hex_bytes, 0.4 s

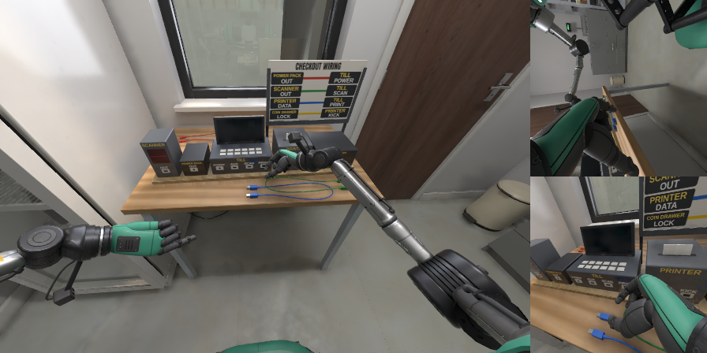R 14 401 468, -69 72 -6, -7 1 100, 13, tips 15 27 124, 15 66 126, 6 44 74, -10 40 66, -21 39 60. L -244 440 252, 19 65 73, -97 0 24, 72, tips 15 12 123, 15 -106 124, 6 -44 75, -10 -40 67, -22 -39 60. Base. Head -6 34. Camera 1293, 1 67 74, 100 -1 0

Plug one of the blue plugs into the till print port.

78887797682E7857B7DE4800800800800800800800800800800800800800800800800800800800800800413800800800800800800800800800800800800800800800800800800800800
